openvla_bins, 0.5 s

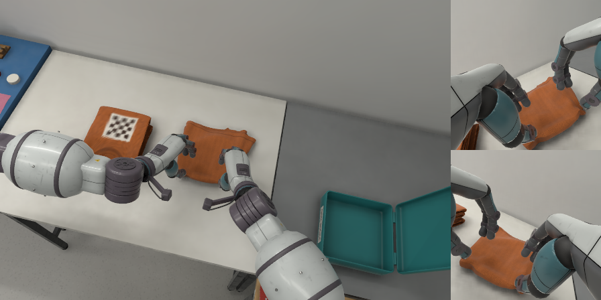R -5 63 987, -28 19 94, 13 -96 23, 38, tips 21 29 153, 30 87 155, 6 87 155. L -117 36 991, 26 31 91, -33 92 -22, 38, tips 21 -29 154, 30 -87 155, 6 -88 154. Base. Camera 986, 7 -47 -88

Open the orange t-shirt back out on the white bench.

139 109 142 115 131 127 91 128 127 128 128 128 128 128 130 128 130 108 141 119 118 129 86 128 128 128 128 128 128 128 128 128 128 128 128
